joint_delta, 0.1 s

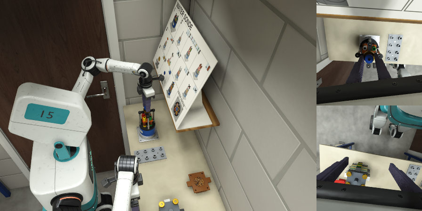R joints 139 52 -100 124 -49 97 -108, 295 -195 261, 0 0 -100, 0 100 0, 128. L joints 134 49 -119 90 -63 97 44, 466 311 239, -1 0 -100, 16 -99 0, 33. Torso joints 340. Base. Camera 280 -642 1254, 18 67 -72, 97 -25 1

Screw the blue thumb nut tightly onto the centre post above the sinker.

L518494471501514485758500
